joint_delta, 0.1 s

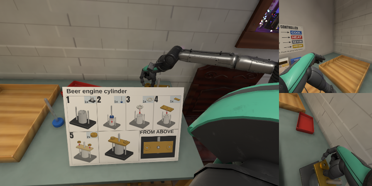R joints 68 93 -75 104 77 -42 18, 473 -467 142, -2 -1 -100, 100 -1 -2, 12, tips 2 28 125, 28 66 125, 7 45 71, -10 42 63, -22 41 57. L joints -9 10 12 137 20 -50 36, 485 249 204, 61 -41 -67, -78 -48 -41, 96, tips 15 12 123, 21 -106 124, 4 -106 125, -13 -107 122, -28 -104 102. Torso joints 273. Base. Head -41 37. Camera 107 -57 555, 54 -53 -66, -65 -75 6

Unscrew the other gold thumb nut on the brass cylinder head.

R500500500500500500500507t514496500i487504501m500500499r500500500l501500499 B500500500
